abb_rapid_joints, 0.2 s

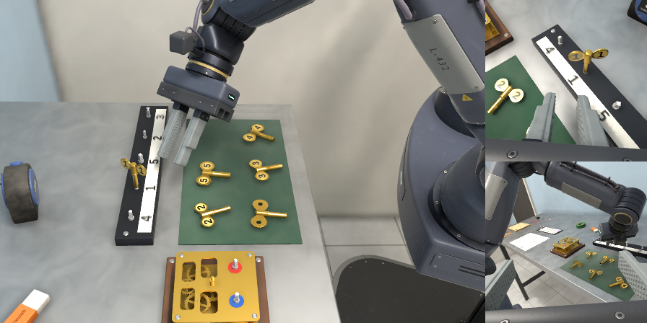R joints 12 -14 -4 145 72 73 56, 272 -75 240, 29 96 -7, 94 -29 -16, 110. L joints -7 42 10 95 -72 79 -57, 519 264 54, 13 67 -73, 95 -29 -10, 22. Torso joints 454. Base. Camera 265 748 510, 22 -72 -65, -94 -33 5
T_ROB_R: MoveAbsJ [12.2,-14.4,-4.4,144.8,72.1,73.3,55.6], vmax, fine, tool0;
T_ROB_R: g_MoveTo 110.0;
T_ROB_L: MoveAbsJ [-6.8,41.9,9.7,94.5,-71.9,79.0,-56.8], vmax, fine, tool0;
T_ROB_L: g_MoveTo 22.2;
Set_torso [453.9];
Set_base [0.0,0.0,0.0];

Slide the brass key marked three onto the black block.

T_ROB_L: MoveAbsJ [-3.2,38.0,13.3,95.4,-65.5,76.1,-65.6], vmax, fine, tool0;
Set_base [0.1,0.1,0.0];
